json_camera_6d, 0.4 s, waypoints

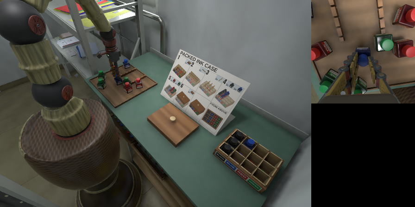R -259 -193 1080, 1 70 71, 54 60 -59, 25. Base. Camera 715, -2 -70 -72
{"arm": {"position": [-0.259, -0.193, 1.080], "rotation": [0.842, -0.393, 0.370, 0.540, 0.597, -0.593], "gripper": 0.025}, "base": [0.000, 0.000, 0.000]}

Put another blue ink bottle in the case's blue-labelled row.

{"arm": {"position": [-0.254, -0.241, 1.022], "rotation": [0.839, -0.397, 0.372, 0.544, 0.596, -0.590], "gripper": 0.015}, "base": [0.000, 0.000, 0.000]}
